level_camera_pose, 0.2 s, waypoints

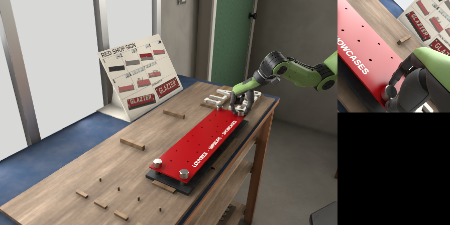R 281 511 1024, 0 100 0, -97 0 24, 16, tips 10 25 125, 20 65 126, 6 45 69, -10 42 62. Base. Camera 579, 0 45 89, 100 -1 0
R570628506500600500403500524016t500500500i500500500m500500500r500500500 B500500500

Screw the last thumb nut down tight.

R570628506500600500403500524006t489508500i511493500m500500499
